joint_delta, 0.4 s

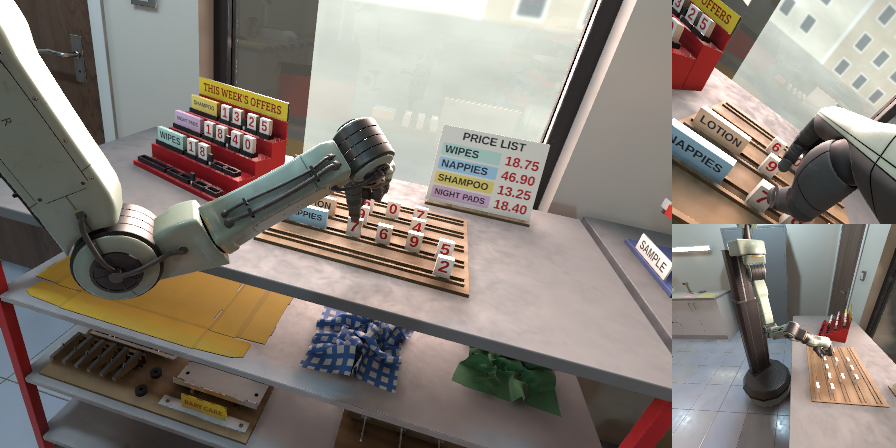R joints 15 17 105 44 -83 -45, 663 16 931, 26 22 -94, 72 61 34, 11, tips 19 35 149, 21 78 150, 8 53 89, -13 48 80. Torso joints 624. Base. Camera 173 -541 1269, 55 70 -46, 82 -56 14

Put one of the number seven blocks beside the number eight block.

R498482473501537473494t500506500i500496500m500500500r500500499 B500500500
